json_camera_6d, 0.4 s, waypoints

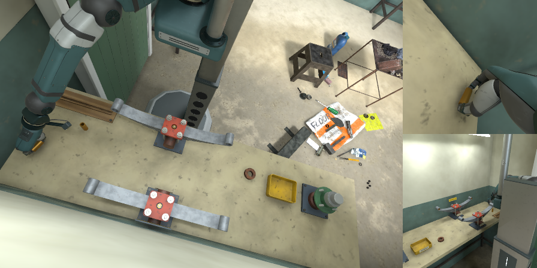R -633 45 774, -41 23 88, -47 78 -42, 22, tips 15 20 125, 15 70 126, 6 44 73. Base. Camera 866, 21 -36 -91
{"arm": {"position": [-0.633, 0.045, 0.774], "rotation": [0.780, 0.587, 0.215, -0.469, 0.778, -0.418], "gripper": 0.022, "thumb": [0.015, 0.020, 0.125], "index": [0.015, 0.070, 0.126], "middle": [0.006, 0.044, 0.073]}, "base": [0.000, 0.000, 0.000]}

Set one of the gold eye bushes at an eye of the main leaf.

{"arm": {"position": [-0.623, 0.041, 0.751], "rotation": [0.778, 0.593, 0.208, -0.477, 0.772, -0.420], "gripper": 0.007, "thumb": [0.016, 0.033, 0.122], "index": [0.017, 0.057, 0.122], "middle": [0.006, 0.044, 0.068]}, "base": [0.000, 0.000, 0.000]}
